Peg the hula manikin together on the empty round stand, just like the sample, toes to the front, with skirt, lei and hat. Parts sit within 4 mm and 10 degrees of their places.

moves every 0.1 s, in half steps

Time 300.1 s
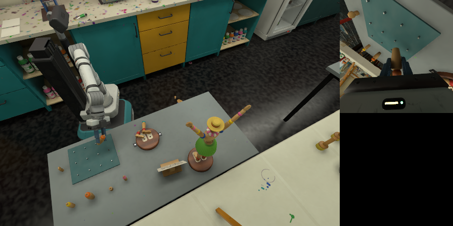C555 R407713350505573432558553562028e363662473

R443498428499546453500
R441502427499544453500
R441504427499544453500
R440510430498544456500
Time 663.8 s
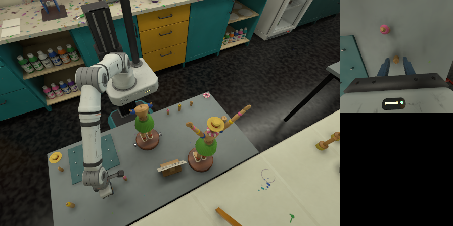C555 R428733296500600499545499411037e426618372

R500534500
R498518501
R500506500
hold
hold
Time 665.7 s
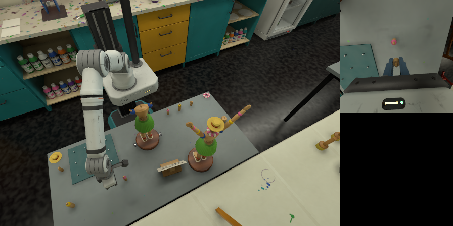C555 R434718303500600499545499411016e430606380

R549408556
R552408556
R552408556
R550410557503498500500
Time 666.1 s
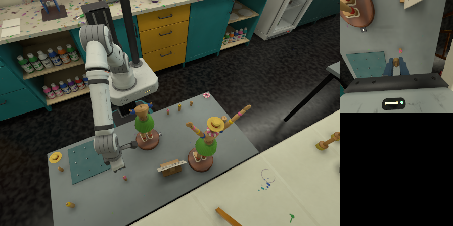C555 R447695317500600499545499411016e434591395

R550408557
R549408556
R547408557502500499500
R544408560
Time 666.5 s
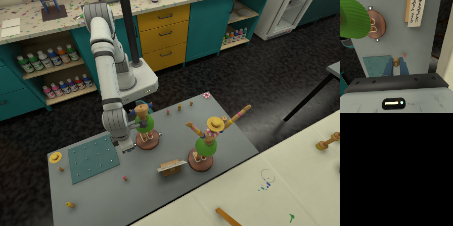C555 R457676330500600499546499411016e436581411

R542408561
R539410563
R535414571
R530420578
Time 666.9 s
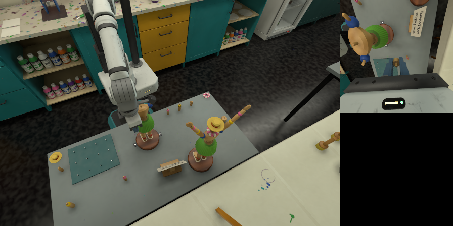C555 R465656345500600499546499411016e435573427

R523434591
R515452600503498500500
R507476591
R501494570
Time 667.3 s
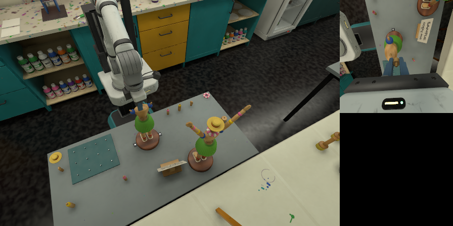C555 R468648364500600500547500411016e431569445

R500502538
hold
hold
hold
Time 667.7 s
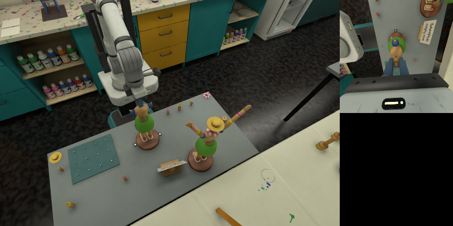C555 R468648367500600500546500411016e429568449

R501508502
R503514500497500500500
R502516499
R500514500
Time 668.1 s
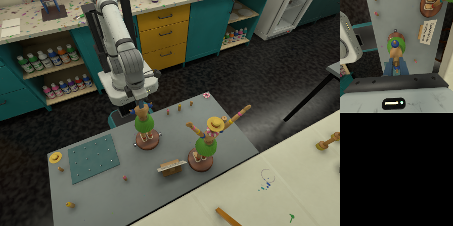C555 R468651367500600499546499411016e429568449

R500516500
R500514500
R500512500
R500510500
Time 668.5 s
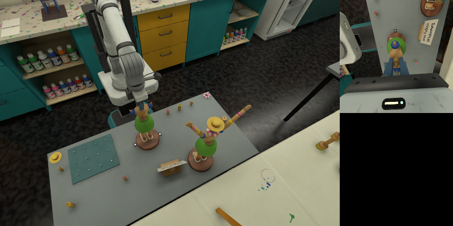C555 R468654367500600499546499411016e430568448

hold
hold
R500500500
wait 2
R500500500
R500500500500500500521
hold
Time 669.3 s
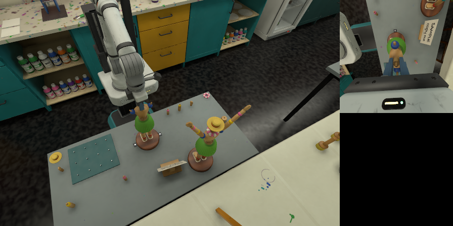C555 R468654367500600499546499411016e430568448

hold
hold
hold
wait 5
R500496500
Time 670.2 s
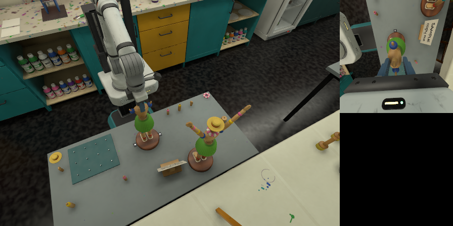C555 R468654367500600499546499411037e430568448

R500494500
R500492500
R500492500
hold
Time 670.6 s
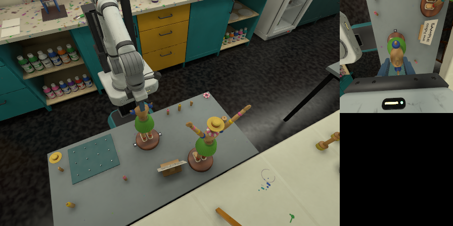C555 R468653367500600499546499411037e430568448

hold
hold
hold
hold
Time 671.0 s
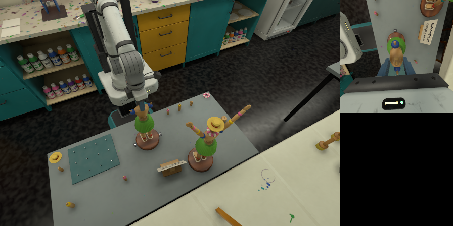C555 R468653367500600499546499411037e430568448

R500474500500500500538
R504452502
R521464514
R545496526
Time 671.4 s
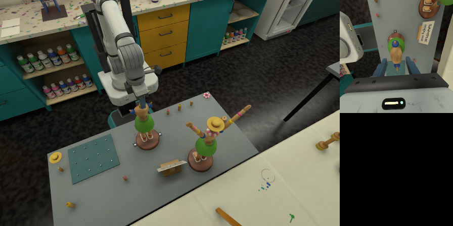C555 R470646369500600499547499411057e429568450

R569524540
R582542553
R586550562
R585554563
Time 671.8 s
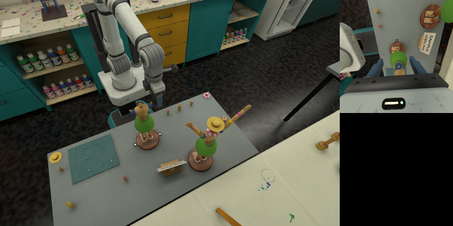C555 R487654379500600499547499411075e432568449

R582556566
R579560568
R577562569
R575562571502500499500
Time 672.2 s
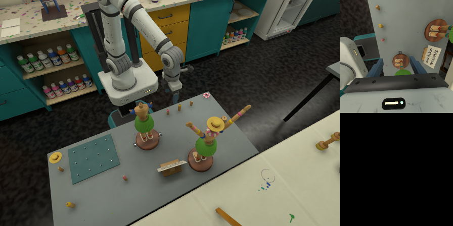C555 R502665392500600499546499411075e439569447

R574562572
R571564571
R569566573
R569566573
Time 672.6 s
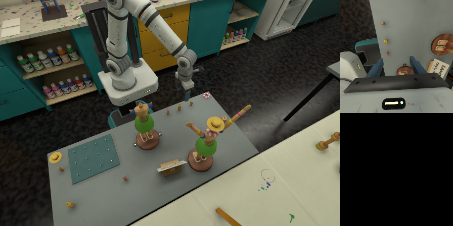C555 R520680409500600499547500411075e451572445

R569566573
R567568572
R567568572
R567568572
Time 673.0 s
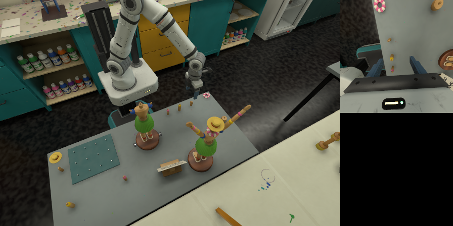C555 R535695425500600500547500411075e466578446

R567570572
R567570572
R567570569
R567572569
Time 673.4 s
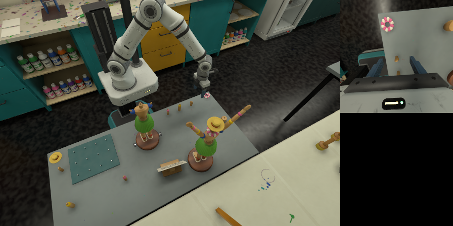C555 R550710441500600500547500411075e483587451

R570572567
R568570564
R559560553
R546546540
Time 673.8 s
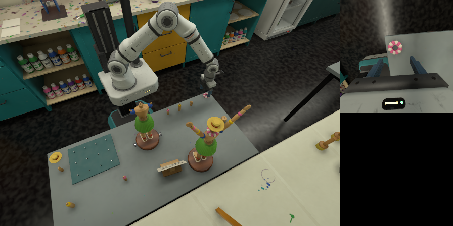C555 R564725454500600500547500412075e498600457

R526524520
R509508505
R502500499500502500500
hold
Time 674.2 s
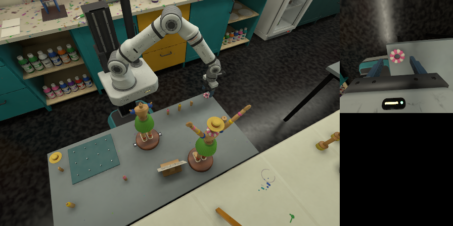C555 R567728457500600500546500411075e501604458

hold
R500516497
R501534494
R502540496
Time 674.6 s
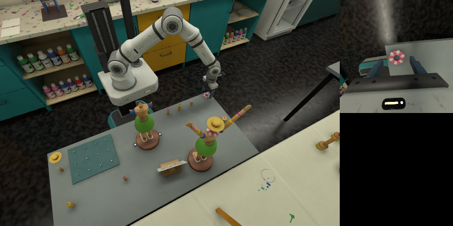C555 R567732456500600500546500411075e503606458

R499532498499500498500
R498516501
hold
R500500500
hold
R500500500500498500460
R500500500500500500460
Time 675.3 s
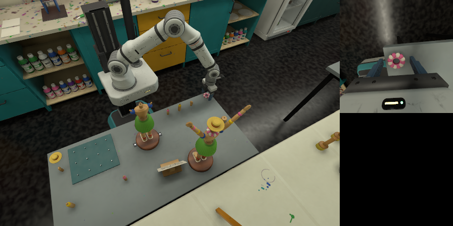C555 R567736456501600499546499411075e505608458

R500500500500500500460
hold
R500500500500500500460
R502500493500500500460
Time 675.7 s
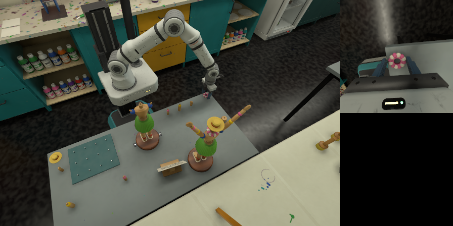C555 R567736457501600499546499411055e505608459

R507500487500500500460
R508500484500500500490
R508500484500500500490
R500500497500498500490
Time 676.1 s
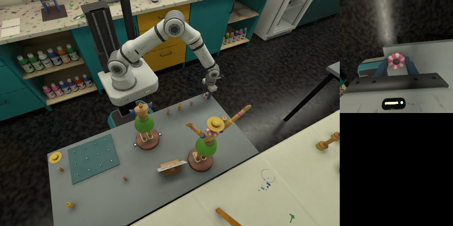C555 R567736456500600500546500411048e505608458

R500500503
R500500500500500500500
hold
hold
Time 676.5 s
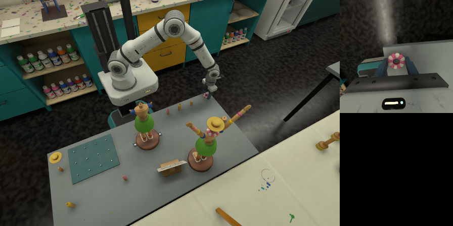C555 R567736456501600500546500411048e505608458

hold
R495478497
R487456490
R469438473
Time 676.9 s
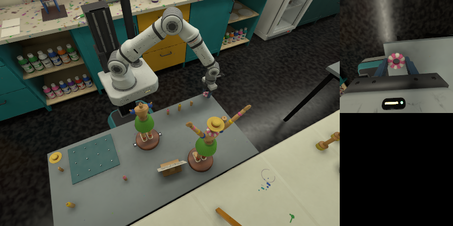C555 R565730454501600500546499411048e502605457

R448430457
R436426444
R430428440
R428430437
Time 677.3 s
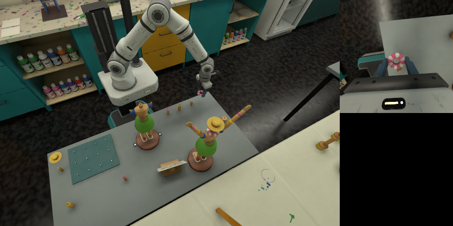C555 R553716444501600500546499411048e488591452

R425428437
R426426438
R429428439
R431428437
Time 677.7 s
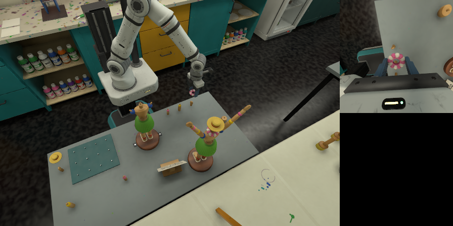C555 R536698429501600500546499411048e470579448

R431426437
R429424439
R429424439
R431424437
